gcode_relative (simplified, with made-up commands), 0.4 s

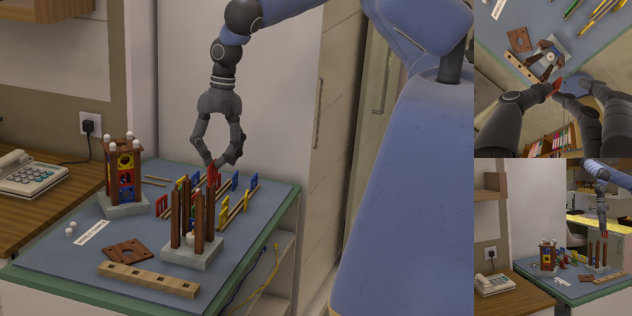R 610 -59 288, -1 16 -99, -54 -83 -13, 21, tips 0 -12 177, 15 56 178, -15 8 177. Base. Camera -287 1128 930, 53 -75 -39, -81 -58 4

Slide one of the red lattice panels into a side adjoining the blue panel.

G91 G1 X15.1 Y4.5 Z-15.9 A-1.9 B-2.0 C0.1 S6.9
